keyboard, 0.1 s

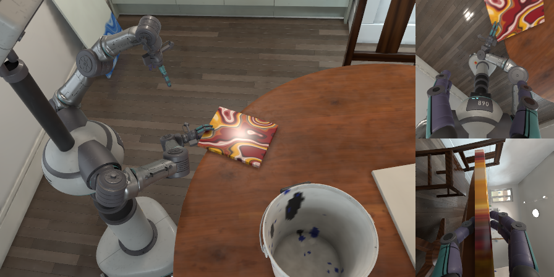R -95 1171 863, 95 0 32, 0 -100 1, 14, tips 0 -14 97, 8 11 97, -8 11 98. L -224 820 826, 0 100 0, 59 0 -81, 83, tips 0 50 96, 8 -49 97, -8 -49 97. Camera 1180, -8 82 57, 100 9 0

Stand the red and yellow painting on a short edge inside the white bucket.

R> x6 thumb 0 2 -1 index 0 2 -1 middle 0 -3 -1
